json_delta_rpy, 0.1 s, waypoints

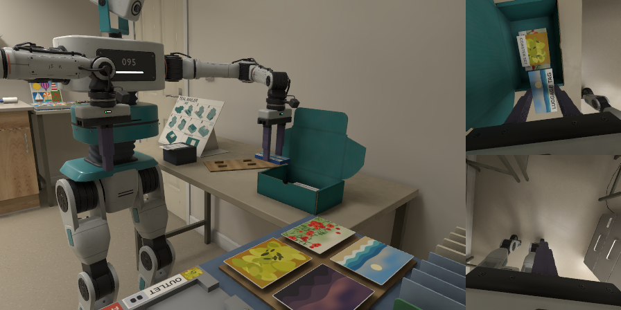R 309 -170 154, 0 0 -100, 0 -100 0, 0. L 484 346 126, -1 0 -100, -5 -100 0, 57. Base. Camera 1130 -545 415, -66 70 -26, 72 69 2

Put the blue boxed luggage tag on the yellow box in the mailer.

{"right": {"position": {"x": 0.6, "y": 0.4, "z": 0.0}, "rotation": {"roll": 0.3, "pitch": 0.2, "yaw": 0.0}}, "left": {"position": {"x": 54.5, "y": 1.6, "z": -2.0}, "rotation": {"roll": 0.1, "pitch": -0.8, "yaw": 3.7}, "grip": 0.42}, "base": {"forward": 0.3, "left": -0.1, "turn_left": 0.0}}
